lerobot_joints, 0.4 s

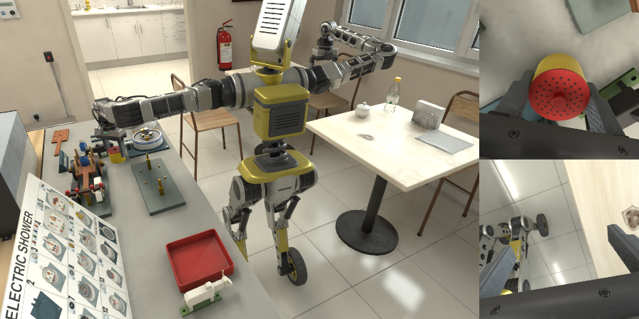R joints 31 105 -9 119 -67 103 -154, 287 -404 241, 0 0 -100, 0 -100 0, 110. L joints 84 111 -97 96 91 -77 128, 230 597 35, 0 0 -100, 61 80 0, 59. Torso joints 390. Base. Camera -966 478 697, 79 -28 -54, -34 -94 -1
{"right_j1.pos": 30.9, "right_j2.pos": 104.6, "right_j3.pos": -8.6, "right_j4.pos": 118.8, "right_j5.pos": -67.4, "right_j6.pos": 103.5, "right_j7.pos": -153.6, "right_grip.pos": 100, "left_j1.pos": 83.7, "left_j2.pos": 110.6, "left_j3.pos": -97.4, "left_j4.pos": 96.3, "left_j5.pos": 90.8, "left_j6.pos": -76.7, "left_j7.pos": 128.2, "left_grip.pos": 53, "t1.pos": 389.6, "forward.pos": 0.0, "left.pos": 0.0, "turn_left.pos": 0.0}

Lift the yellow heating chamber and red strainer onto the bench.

{"right_j1.pos": 30.9, "right_j2.pos": 104.6, "right_j3.pos": -8.6, "right_j4.pos": 118.8, "right_j5.pos": -67.4, "right_j6.pos": 103.5, "right_j7.pos": -153.6, "right_grip.pos": 100, "left_j1.pos": 83.7, "left_j2.pos": 110.6, "left_j3.pos": -97.4, "left_j4.pos": 96.2, "left_j5.pos": 90.8, "left_j6.pos": -76.6, "left_j7.pos": 128.2, "left_grip.pos": 71, "t1.pos": 389.6, "forward.pos": 0.0, "left.pos": 0.0, "turn_left.pos": 0.0}
